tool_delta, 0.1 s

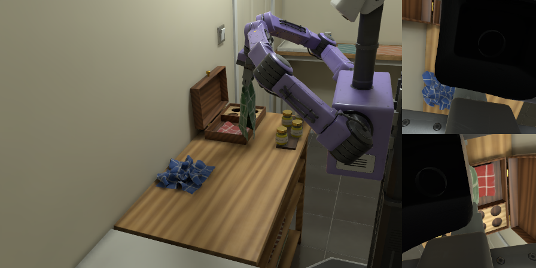R 182 520 1567, -24 97 3, -89 -23 39, 2. L 146 522 1479, -16 96 22, 89 24 -39, 2. Base. Camera 1642, -3 45 89, 100 7 0

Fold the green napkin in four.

R481513502499502485501 L515500501504499485498 B500500500
